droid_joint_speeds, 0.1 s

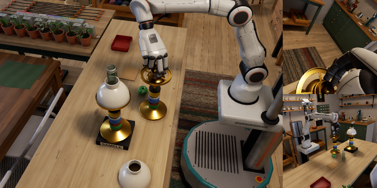R joints -9 22 71 -11 127 -156, 542 194 283, -1 0 -100, -54 84 0, 40, tips 22 34 176, 34 95 178, 9 94 178, -14 61 79, -31 59 72. Torso joints 439. Base. Camera 459 1119 1052, 11 -70 -71, -98 -18 2

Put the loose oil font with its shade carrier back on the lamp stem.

[-0.01, 0.02, 0.01, 0.03, -0.06, 0.03, 0.81, 0.000, 0.000, 0.000, 0.000, 0.000, 0.000, 0.000, 0.000, 0.000, 0.000, 0.000, 0.000, 0.000, 0.000, 0.000, 0.000, 0.000, 0.000, 0.00]
